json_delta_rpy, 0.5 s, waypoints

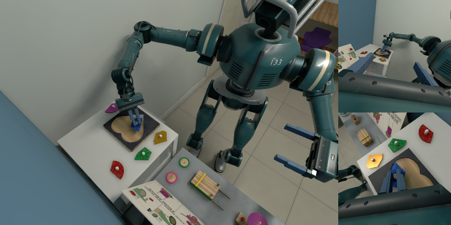R 451 -382 952, 36 46 -81, 78 -63 -1, 12. L 436 135 1155, -15 -99 -7, -99 15 4, 110. Base. Camera 814 -81 1619, -56 -23 -79, -42 91 3

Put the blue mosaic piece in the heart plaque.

{"right": {"position": {"x": -3.5, "y": 2.8, "z": -20.0}, "rotation": {"roll": 0.0, "pitch": 0.1, "yaw": 11.0}, "grip": 0.00}, "left": {"position": {"x": -0.1, "y": 0.0, "z": 0.1}}, "base": {"forward": -0.1, "left": -0.1, "turn_left": 0.0}}
